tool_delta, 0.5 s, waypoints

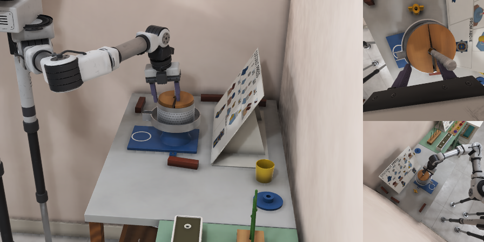R -37 779 1637, 13 99 10, 99 -12 -9, 65. Base. Camera 961, 1 47 88, 100 -2 0

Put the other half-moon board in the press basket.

R494508500499500500500 B500500500
